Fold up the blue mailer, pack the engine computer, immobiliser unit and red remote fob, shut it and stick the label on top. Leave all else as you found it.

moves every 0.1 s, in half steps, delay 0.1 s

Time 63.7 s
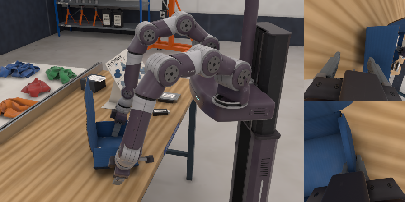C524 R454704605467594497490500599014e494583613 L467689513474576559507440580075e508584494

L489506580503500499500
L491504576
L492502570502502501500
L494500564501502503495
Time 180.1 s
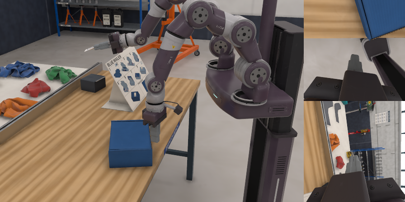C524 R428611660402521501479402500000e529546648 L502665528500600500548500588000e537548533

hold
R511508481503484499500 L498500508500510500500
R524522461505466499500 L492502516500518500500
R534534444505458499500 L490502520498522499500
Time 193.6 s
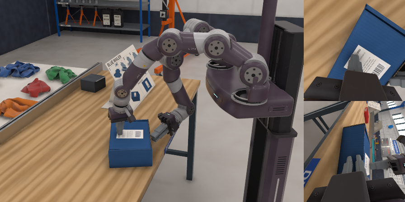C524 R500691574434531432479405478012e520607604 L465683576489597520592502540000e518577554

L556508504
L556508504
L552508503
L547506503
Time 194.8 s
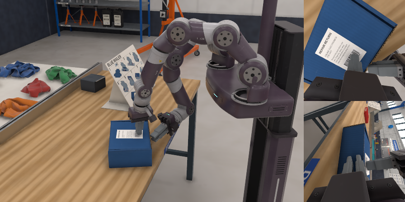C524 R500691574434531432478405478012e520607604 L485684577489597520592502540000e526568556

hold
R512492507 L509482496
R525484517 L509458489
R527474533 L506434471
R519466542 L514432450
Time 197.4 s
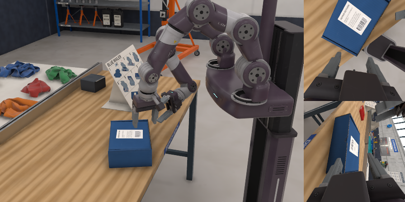C524 R505673597434531432478405478070e516593639 L492657548490597520592501540070e540546538

hold
hold
hold
hold
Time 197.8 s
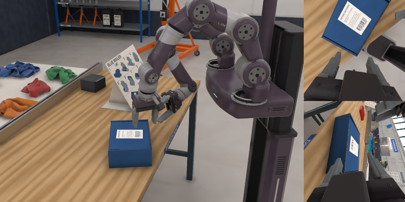C524 R505673597434531432478405478070e516593639 L492657548490597520592501540070e540546538

done
